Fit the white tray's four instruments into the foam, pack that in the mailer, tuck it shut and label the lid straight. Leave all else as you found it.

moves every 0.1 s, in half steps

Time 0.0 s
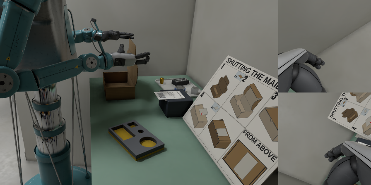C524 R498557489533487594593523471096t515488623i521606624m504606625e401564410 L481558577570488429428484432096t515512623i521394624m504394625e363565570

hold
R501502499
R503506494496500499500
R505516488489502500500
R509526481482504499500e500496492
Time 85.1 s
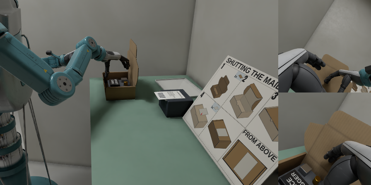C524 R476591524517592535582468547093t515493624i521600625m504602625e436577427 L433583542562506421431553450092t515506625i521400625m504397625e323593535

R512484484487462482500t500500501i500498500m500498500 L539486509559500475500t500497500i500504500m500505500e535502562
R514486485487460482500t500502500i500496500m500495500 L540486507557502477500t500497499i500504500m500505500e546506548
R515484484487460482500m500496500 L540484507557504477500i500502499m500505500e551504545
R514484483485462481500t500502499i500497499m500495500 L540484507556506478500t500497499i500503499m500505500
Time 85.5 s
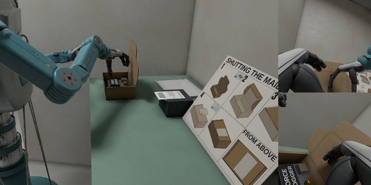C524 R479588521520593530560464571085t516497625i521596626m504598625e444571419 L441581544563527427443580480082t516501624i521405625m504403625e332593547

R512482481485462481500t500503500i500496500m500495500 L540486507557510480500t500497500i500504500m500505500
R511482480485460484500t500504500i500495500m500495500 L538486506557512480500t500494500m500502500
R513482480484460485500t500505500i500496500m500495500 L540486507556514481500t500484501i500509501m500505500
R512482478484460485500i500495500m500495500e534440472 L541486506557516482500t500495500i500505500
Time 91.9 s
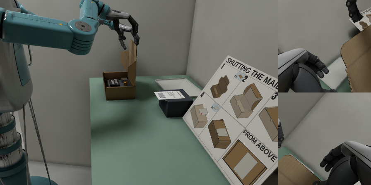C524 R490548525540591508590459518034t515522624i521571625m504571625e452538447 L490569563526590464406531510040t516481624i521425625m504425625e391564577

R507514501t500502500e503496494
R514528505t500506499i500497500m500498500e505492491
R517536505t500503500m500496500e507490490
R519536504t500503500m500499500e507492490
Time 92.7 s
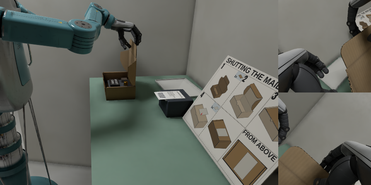C524 R495558527540591508589459519021t515529624i521565625m504565625e453537445 L490569563526590464406532510040t516481624i521425625m504425625e391564577

Rt500504500i500496500m500496500
Rt500504500i500496500m500496500
Rt500504500i500495500m500495500
Rt500504500i500495500m500495500
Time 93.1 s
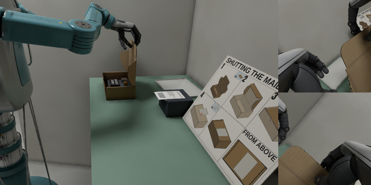C524 R495558527540591508589459519013t516533624i521561625m504561625e453537445 L490569563526590464406532510040t516481624i521425625m504425625e391564577

Rt500504500i500495500m500495500
Rt500504500i500495500m500495500
Rt499504500i500495500m500495500
Rt499505500i500495500m500495500
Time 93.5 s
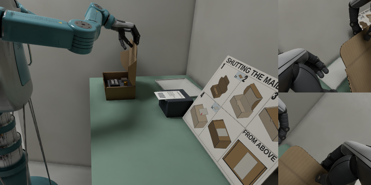C524 R495558527540591508589459519002t515537625i521554626m504555626e453537445 L490569563526590464406532510040t516481624i521425625m504425625e391564577

Rt500502499i500498499m500500499
Rt501507497i500495498m500499499
Rt502513495i499492496m500497498
R500500500501500499500t502516494i499491496m500495498
R497500500503500491500
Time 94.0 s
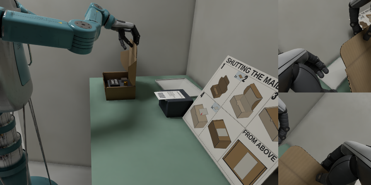C524 R495559527540591509589459519000t515539624i521553625m504554625e453537445 L490569563526590464406532510040t516481624i521425625m504425625e391564577

R494500500504500481500
R490502499506500470500i499491496
R489504498507500463500
R484504496509500461500
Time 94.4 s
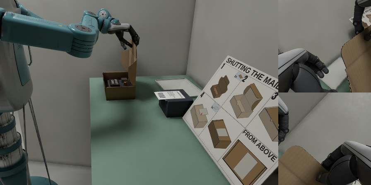C524 R494559526557581512580442517000t515539624i520554625m504554625e453541443 L490569563526590464406532510040t516481624i521425625m504425625e391564577

R484506496509500461500
R481508496509500461500e496516499
R480512495509500461500
R476518494507500460500
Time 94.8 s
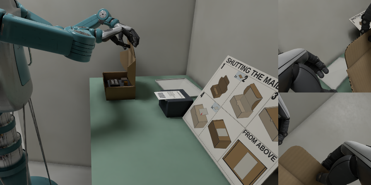C524 R491559526577562517560421512000t515539624i520555625m504554625e452545443 L490569563526590464406532510040t516481624i521425625m504425625e391564577

R473526494507502463500
R473538494507502469500t502513496i500488496m501494497
R476548494505500474500
R484556496502500480500t501510496i500487495m501492496e476550502 L503502500
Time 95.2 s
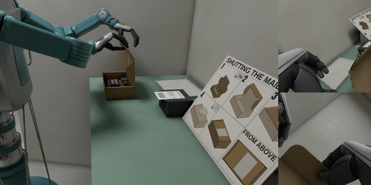C524 R485563525589542519542409508000t515543623i521556626m504556626e449551444 L490569563526590464406532510040t516481624i521425625m504425625e391564577

R493554499501500487500t501506498i499489496m500493497e473552500
R497540500500500494500t500501500i499496499m500497499e480536498
Rt500501500i500501500m500501500
R503512500t500501499i500502500m500502500
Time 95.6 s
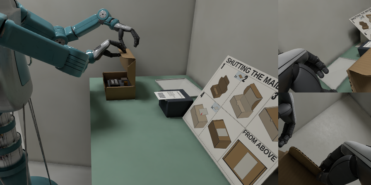C524 R483569524592533520533406506001t515541624i521556626m504557626e446558444 L490569563526590464406532510040t516481624i521425625m504425625e391564577

Rt500500499i500502500m500502500
Rt500498500i500501500m500501500
Rt500494500i500504499m500504499
Rt500493501
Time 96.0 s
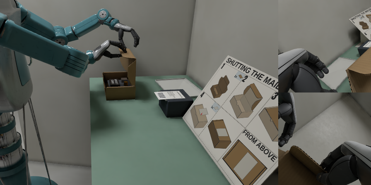C524 R483570524592533520533406506008t515539623i521562626m504562626e445558444 L490569563526590464406532510040t516481624i521425625m504425625e391564577

Rt500493501
Ri500500499
R500502500t500497501i500498499
R489492498m500498499e498508496
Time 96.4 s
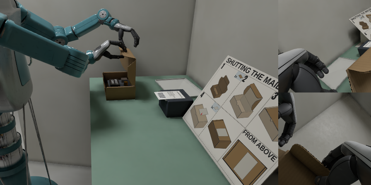C524 R483570524592533520533406506017t515533624i521565625m504565626e445558444 L490569563526590464406532510040t516481624i521425625m504425625e391564577

R477482492497502503500t500498500e497516489
R471482478496500507500i501498499m500498499e499520472
R476488461496496513500t500497500i501500500m500500499e503524450
R492502435495490523500t500498500e507532416
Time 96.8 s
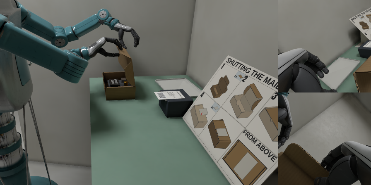C524 R478566520590538520537408509019t515530624i522564625m504564625e446562438 L490569563526590464406532510040t516481624i521425625m504425625e391564577

R505514412494486533500t500496500i500503500m500503500
R514512400493484540500
R516500400493482543500t500497500i499503500m500503500
R522474411494480544500t500496500i499504500m499505500e523452376
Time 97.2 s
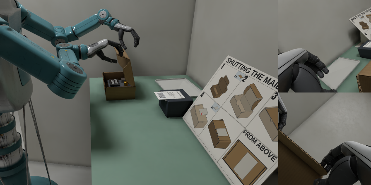C524 R479569503576559527557419517026t515527624i522568625m504568625e449563412 L490569563526590464406532510040t516481624i521425625m504425625e391564577

R530454427494478544500m500503500e524430389
R546460453496476545500t500495500i500504500m500504501e517426409
R566482476499474545500i500502500e509434429
R583506493502474545500t500496500i500502500m500502500
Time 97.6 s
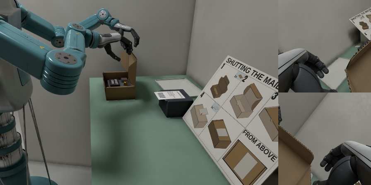C524 R487563490544582536577445533036t515522624i521573625m504573626e453549392 L490569563526590464406532510040t516481624i521425625m504425625e391564577

R591524503503474544500i500501500m500502500
R585530506506476538500
R571528506505482530500
R541518503503490517500
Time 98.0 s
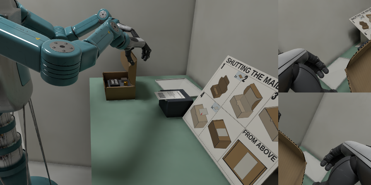C524 R503568491513589543583466545040t515520624i521574625m504574625e454542390 L490569563526590464406532510040t516481624i521425625m504425625e391564577

R514508502
hold
hold
hold
hold
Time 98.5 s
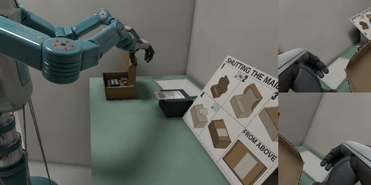C524 R505569491510589544583468546040t515520624i521574625m504574625e455542390 L490569563526590464406532510040t516481624i521425625m504425625e391564577

R501502501
hold
R500502500
hold
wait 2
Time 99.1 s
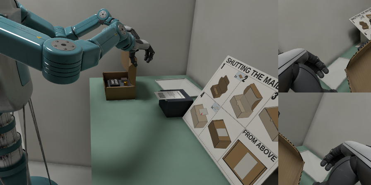C524 R505569491510589544583468546040t515520624i521574625m504574625e455542390 L490569563526590464406532510040t516481624i521425625m504425625e391564577

R499520510 L503520491
R495538520 L502540480
R485538522 L493538475
R472520518e497512509 L482520472
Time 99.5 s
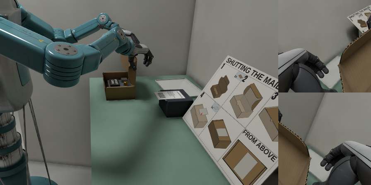C524 R504575494510589544583468546040t515520624i521574625m504574625e454545393 L490575559526590464406532510040t516481624i521425625m504425625e389567575

R467508518e499508507 L476508470
R467502521e500508511 L478504468
R471504525t501500500 L483502468
R475502523 L486502471499500499500
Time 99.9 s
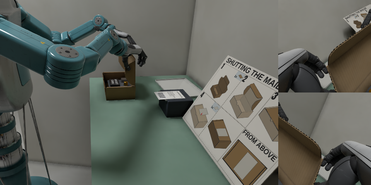C524 R498576498510589544583468546040t514519624i521574625m504574625e454547395 L486576554527590464406532510040t515481624i521425625m504425625e386571574

R474504516501500496500 L482504475500500494500
R469508507503500491500 L477508481501500490500t501501501
R466512501502500489500t502500500 L470512488502500489500
R466516496502500486500 L466516490502500489500
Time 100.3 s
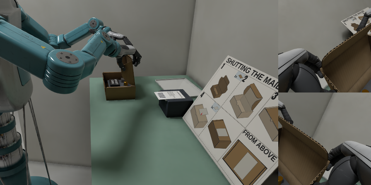C524 R491578501515588545581463546040t514520624i521574625m504574625e453551395 L481577549532588465408537510041t514481625i521425625m504425625e379575574

R467520494502500486500t503499500 L466520493502500486500
R467522494504500487500 L469522493502500486500t502500500i500501500
R469524493504500484500 L470524494504500484500
R470526494504500481500 L470526494502500483500e449526485
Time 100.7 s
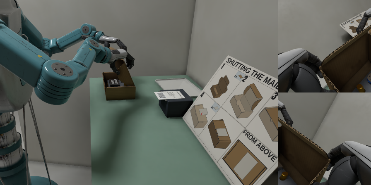C524 R486581499523585547577455545041t515519624i521575625m504574625e448558392 L476581548540586467412545510041t514481625i521424625m504425625e369581573

R472528495504500481500 L470526494502500483500t502500500i500502500
R472530495504500484500e476532491 L473528494504500481500
R474530495504500484500t502500501e476530491 L476530494505500483500
R476532497504500484500i500498500e473532494 L479532494504500484500i500503500
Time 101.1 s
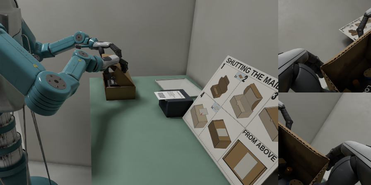C524 R480587498535580549569442543042t515518624i521576625m504574625e443565390 L470587547552580470419558512041t515481625i521424625m504425625e357585570

R480534498504500484500 L481534496502500486500
R484530496502500486500i500497500 L484532496501500487500t502499500
R500506486 L490522499501500493500
R511478477500500497500t502502500i500497500
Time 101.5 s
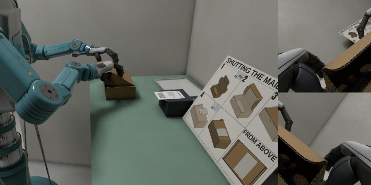C524 R477592497543575550564435542042t516518625i521574625m504574625e438570388 L466592546560575471425565513041t515481625i521425626m504425625e350586569

R511444477t501502499
R502424489500502503500t499499499i500503500m500502500e527460489 Lt502499499i500504500
R496412510498504514500t498497500i500504500m500503500e546452518 L500502500500500500500
R493412531494506530500t498498500i500503500m500502500
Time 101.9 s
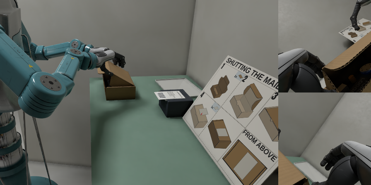C524 R478577494541577550567438541043t516518624i521575625m504576626e443562387 L466593546560575471425565513041t515481624i521425626m504425625e350586569

R489432550490508540500t499494500i500506500m500505500
R486456558487508546500t500498500i500502500m500502500 Li500504499
R485482563488510549500t500493500i500507500m500506500
R485500563486510550500t500498500i500502500m500501500e525474600 Lt502499501i500504499
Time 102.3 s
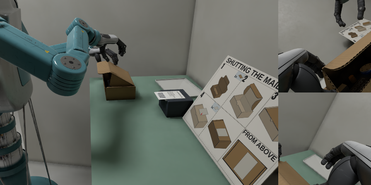C524 R474568506517590541585466540051t515514625i521580626m504580626e453555406 L466593546560574471425565513041t515481624i521425625m504425625e350586569

R485524563485512549500t500493500i500506500m500506500e512482596
R485540563485512546500t500498500i500501500m500502500e500492591
R486548553486510539500t500493500i500506500m500507500 Lt501499500
R487544540488508530500i500505500 Li500504500
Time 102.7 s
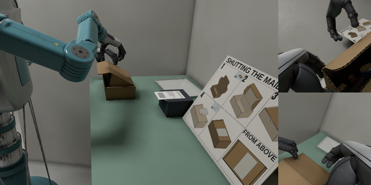C524 R470575518488594531594500535062t515509625i521585626m504585626e454553424 L466593546560575471425565513041t516481625i521425625m504425625e350586569

R494526521493504516500
hold
R500502500500500500500 Li500505499
hold
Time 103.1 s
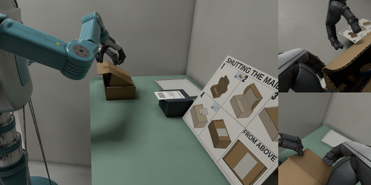C524 R469579521482594528594508533070t515505625i521589626m504589626e453553429 L466593546560575471425565513041t516481625i522425626m504425625e350586569

R500500500 Li499504499
Lt500499500
hold
R501498499
hold
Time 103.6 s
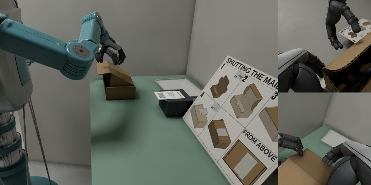C524 R469578521482594528594508533070t515505625i521589626m504589626e453553428 L466593546560575471425565513041t515481625i521426625m504425625e350586569

hold
hold
R496516504t500501500 Li500504500
R493530507t500502500i500498500m500498500
R492534506t500504500
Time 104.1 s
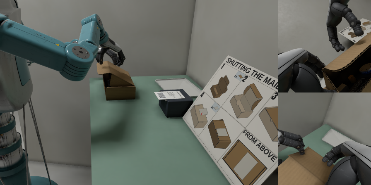C524 R468581521482594528594508533069t515505625i521589626m504589626e453555429 L466593546560575471425565513041t515481625i521426625m504425625e350586569

R494528503500502497500t500501500i500499500 L501500501t501498499
R496518502t500504500i500497500m500498500 L506490511501500501500
R497508500500500500500t500499500i500500499m500500499 L514480524504502504500t501501499i500501499m500498500
R500502500i500501500 L533488526510506512500t501503500i500497500m500497500
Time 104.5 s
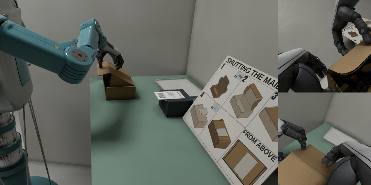C524 R467585522483595528594507532064t515508625i521586625m504587626e451557429 L467591547559575471425564514038t515480624i521429625m504425625e352585571

Rm500501500 L550506519519508523500t500503500i500495500m500498500
L563522512525510532500t499506501i500492501m500495500
L567530510527512536500t499503501i500496500m500498500
L564532508525512535500t499507500i500492500m500494500
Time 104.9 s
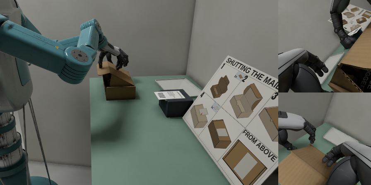C524 R467585522483594528594508532067t515506625i521588626m504588625e451557429 L479595552539590481415543529050t515486624i521421626m504420625e371578575

L554532507522512529500t500505500
L534536504513508518500
L516540501506504508500
L499532499503500503500
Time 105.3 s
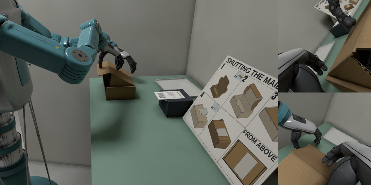C524 R468585522483594528594508532067t515506625i521588626m504587625e451557429 L487603553524597489412526539059t515490624i521416625m504416625e384573573

R500500500501500499500t500502500i500498500m500498500 L490516496
R497502500503500491500t500503500m500499500 L489508498
R496504499504500481500t500509500i500495500m500497500 L494502500500500500500
R496506499505500474500t501514500i500492500m500495500 L497500500
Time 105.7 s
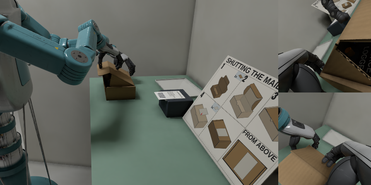C524 R467585522487595529595503532064t515507625i521586625m504586625e451558428 L485606553524597490411526538059t515490624i521416625m504416625e382575573

R496506499506500470500t500513499 L497500500
R494506497506500467500t500514498i500491499m500494499e497510486
R496508499507500466500m500494499 L497500500
R499508499507500466500t500512498i500493499m500493499
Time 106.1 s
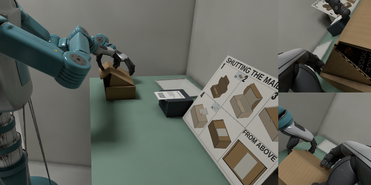C524 R467586521508594533593481532045t516518624i521576625m504580625e450560425 L484606553524597490411526539059t515490624i521416625m504416625e382575573

R500508497507500466500t499499501i500501501m500499501 L497500500
R501510499506500467500m500499501 L497500500
R506512500506500470500t498498501i500501501m500499501 Li500501500
R514516502505502477500t498504500i500497500m500499500e497508497 L497502500
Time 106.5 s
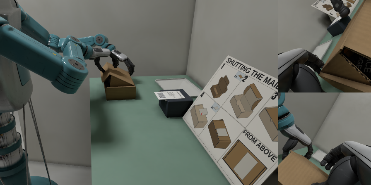C524 R467587521531587538584456531045t517515625i521575626m504576625e448564424 L484605553524597490411526538060t515491624i521414625m504416625e381575573

R523520502502502483500t499511498i500494499m500498499 L496502499
R518518501502502486500t498505499i500500499m500499500 Li501503500
R508516500502500486500t498505499i500502500
R499516499504500481500 Li502504500
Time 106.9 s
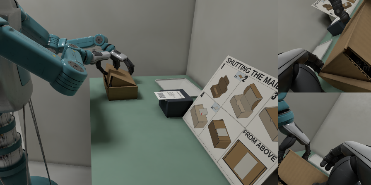C524 R469590522540582540579447530041t515518624i521573625m504575625e447565423 L483606553524597490411526538061t515491624i520413625m504416625e381575573

R496520499504500479500 Li502505500
R496522499504502481500t500504500
R497522500502502486500t500501500i500503500m500503500 Li502506500
R492516500496506493500 L500500497
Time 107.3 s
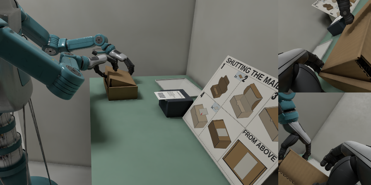C524 R468593521550576542572437528042t515518624i521575625m504575625e445569423 L484606553524597490411526538061t515491624i521414625m504416625e381575573

R485510502490508499500t500499501i500503500m500503500 L503500497i502507500
R480512501487508505500t500495501i500505500m500505500 L503502497
R477516498488508508500t500497501i500502500m500502500 L501502499
R477524498490504510500t500488500i500507500m500506500e492504514 L503500500i500502500
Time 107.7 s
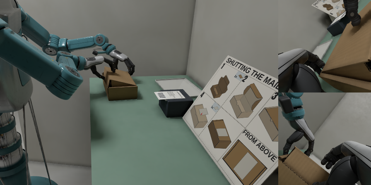C524 R464596521550580533575441529048t515517625i521579625m504580625e442571427 L484606553524597490411526538059t515491624i522418625m504416625e382575573

R483526498495502512500t500496500i500501500m500500499 L503500500
R487530496498500514500t500494500i500505500m500503500 Li499501500
R489530498498500514500t500495500i500505500m500504500 Li499500501
R493524499498500511500i500506500 Li499499501
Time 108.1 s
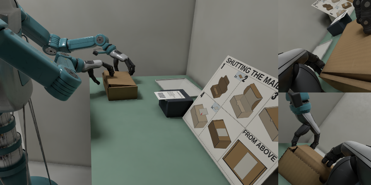C524 R461601520544585530580448530063t515509625i521586626m504587625e441572428 L484606553524597490411526538058t515491624i521419625m504416625e382575573

R497520500i500502500m501502500 Li500498500
R499514501499500504500m501500500 Li500498499
R499504501m501499500
R496482499 L503494503
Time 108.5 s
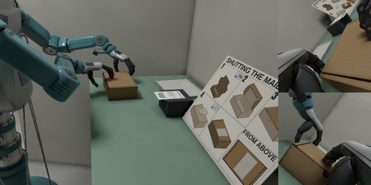C524 R460604520541586529582451530068t515506625i521588625m504590625e440573428 L484606553524597490411526539059t515491624i521417625m504416625e382575573

R497460494500500500500t500501500i500498500m500497500e514486500 L504488501i500499500
R514448483500502494500t501500500i500499500m499500500e522478491 L506482503
R536448470500506492500t501505500i500496500m499498500e523476478 L506480503
R557450460500508486500t500503500i500496500m500495500e524474465 L506480503
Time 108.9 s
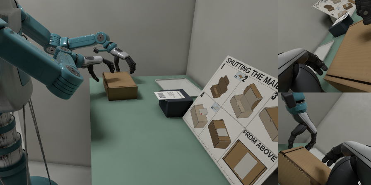C524 R463594517544585529581448529065t515507625i521586625m504588625e444569426 L486602553524597490411526539060t515491624i521416625m504416625e383573573

R568456451499508483500t500503500i500495500e525474458 L506482503
R573466445501508482500t500503500i500495500m500495500e522476450 L504482504
R574472444501510482500t500506500i500495500m500495500e519478447 L503480503
R574480441501510482500t500508500i500495500m500495500e512480446 L501480501
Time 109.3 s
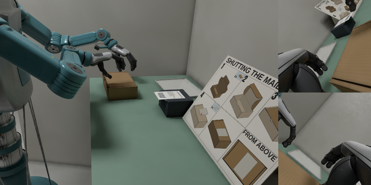C524 R479586505557578525575438524054t515512625i521580626m504582625e449564415 L487598554524597490411526538060t515491624i521416625m504416625e385572574

R573486437501510482500t500505500i500495500m500495500e509482443 L501482501t500497500i500502500m500502500
R573494434501510482500t500503500i500495500m500495500e504486443 L499482501t500495500i500504500
R571504432502508480500t500504500i500495500m500495500e498490443 L496482499t500498500i500502500
R570512431502508480500t500504500i500495500m500495500e495492446 L493484499t500497500i500503500m500501500
